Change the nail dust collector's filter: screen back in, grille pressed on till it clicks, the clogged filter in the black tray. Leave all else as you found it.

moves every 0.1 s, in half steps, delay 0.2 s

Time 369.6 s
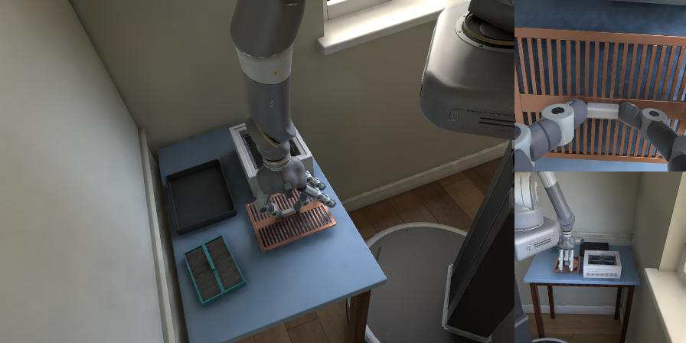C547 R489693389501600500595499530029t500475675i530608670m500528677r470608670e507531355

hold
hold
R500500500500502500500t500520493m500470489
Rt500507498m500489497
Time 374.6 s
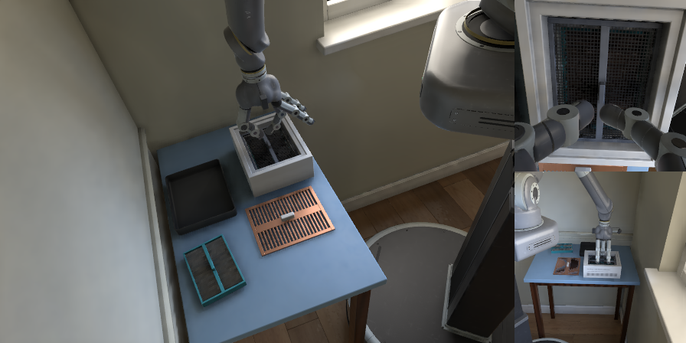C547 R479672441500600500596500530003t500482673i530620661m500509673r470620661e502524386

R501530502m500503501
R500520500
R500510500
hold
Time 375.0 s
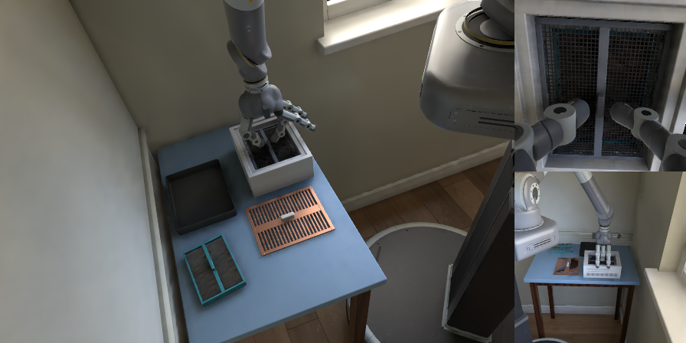C547 R480680441500600500596500530020t500477676i530625657m500521678r470625657e499529389

hold
Rt500505500m500495500
hold
Rm500495500
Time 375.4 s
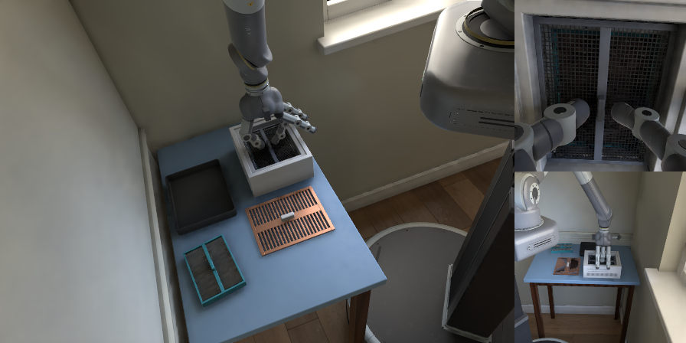C547 R479681441500600500595500530021t500477676i530625657m500521678r470625657e499530389

Rt500505500m500495500
Rt500504500m500495500
Rt500504500m500495500
Rt500505500m500500499
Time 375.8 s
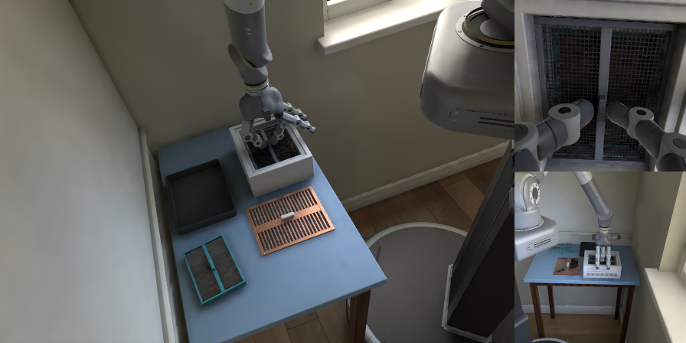C547 R479681441500600500595500530010t500482676i530625657m500516678r470625657e499530389

Rm500501500
Rt500501500m500497499
Rt500502499i500496503m500489497r500496503
Rt500505497i500493506m500484494r500493506
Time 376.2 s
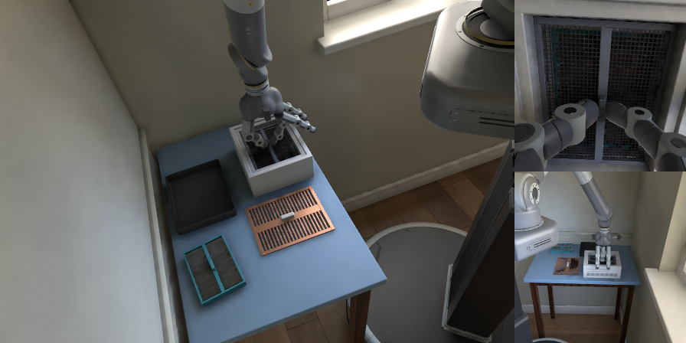C547 R479681441500600500595500530005t500487676i530625657m500515678r470625657e499530389

Rt500507496i500493506m500484493r500493506
Rt500509496i500492506r500492506
Ri500492506r500492506
Ri500492505m500486494r500492505
Ri500492505r500492505
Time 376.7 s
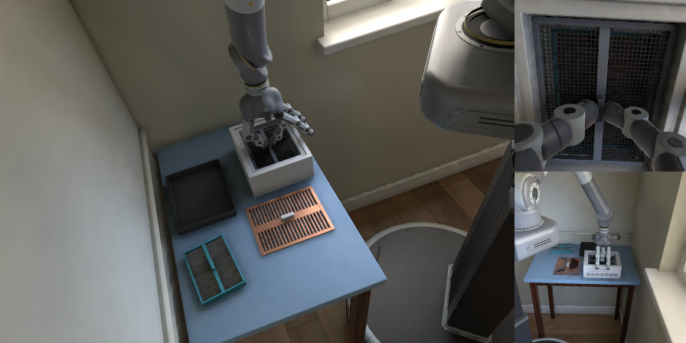C547 R480681441500600500595500530002t500486675i530617663m500511678r470617663e499530389

Ri500492505r500492505
R500490500i500492505r500492505
R500474500i500492505r500492505
R500456500i500491504r500491504
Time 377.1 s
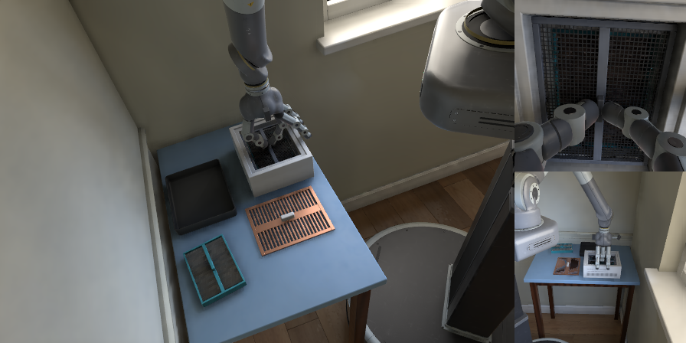C547 R480681441500600500595500530002t500486675i530607670m500511678r470607670e499530389

R500442500
R503442493502496499500
R507456481502490499500
R514472459499482498500
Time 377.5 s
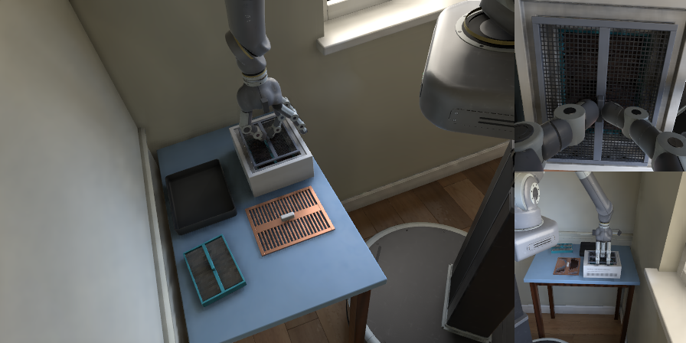C547 R479674441500600500596500530001t500486675i530597675m500511678r470597675e502523387

R519484439499472498500
R524490421500466500500
R529494411500462500500
R530496405499460498500
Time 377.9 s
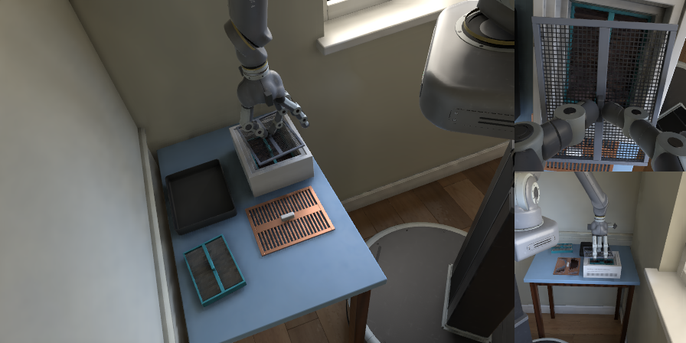C547 R482665433500600500590500543001t500486675i530595676m500511678r470595676e507515381

R530498405499460498500
R530498405500460500500
R530498405500460500500
R530500405499460498500
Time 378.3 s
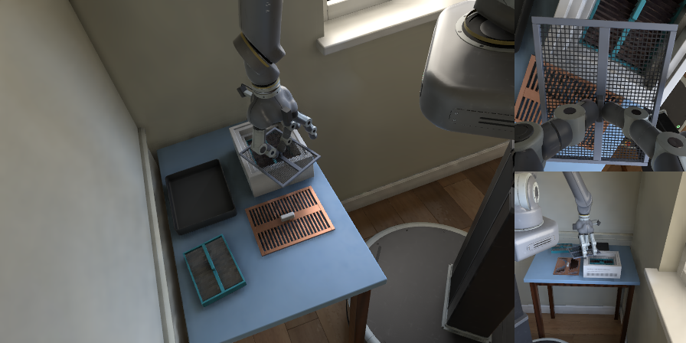C547 R489664412500600500573500568001t500486675i530595676m500511678r470595676e514507374

R529502403499460498500
R529508403499460498500
R530512405499460498500
R530518408498460501500
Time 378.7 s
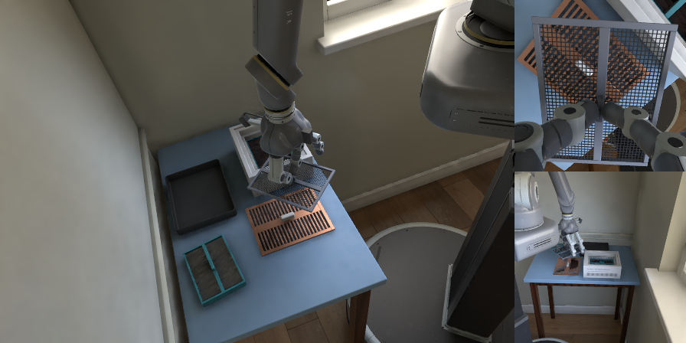C547 R495664390500600500548500588001t500486675i530595676m500511678r470595676e521502366

R529528411498460501500
R527540414499460498500
R525550418499460498500
R522564432498460501500
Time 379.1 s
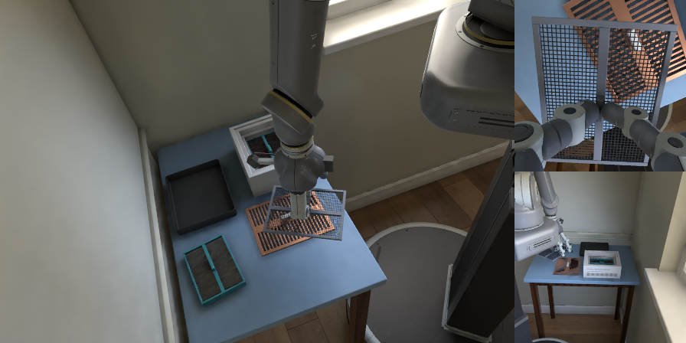C547 R501668370500600500519500598001t500486675i530595676m500511678r470595676e523503359

R516576448498462501500
R508576466498466501500
R505570479498470501500
R502556489497478499500
